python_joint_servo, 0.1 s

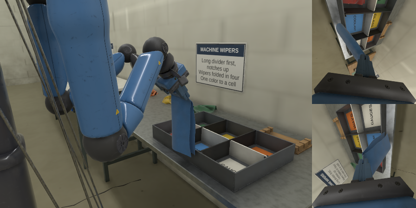R joints -32 -2 132 -11 -92 -64, 464 -25 300, 62 16 -77, -78 3 -62, 3. L joints -3 -7 133 29 -87 -90, 468 85 299, 52 -51 -68, 78 -2 62, 2. Torso joints 816. Base. Camera -35 -659 512, 49 82 -29, 85 -52 -5
right.servo_j([-0.561, -0.031, 2.304, -0.195, -1.607, -1.112])
right.gripper.move(0.003)
left.servo_j([-0.059, -0.122, 2.317, 0.502, -1.519, -1.570])
left.gripper.move(0.002)
torso.move(0.816)
base.move(0.000, 0.000, 0.000)

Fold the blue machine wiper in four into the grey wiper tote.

right.servo_j([-0.529, 0.001, 2.238, -0.164, -1.595, -1.126])
right.gripper.move(0.001)
left.servo_j([-0.058, -0.079, 2.246, 0.496, -1.523, -1.569])
left.gripper.move(0.000)
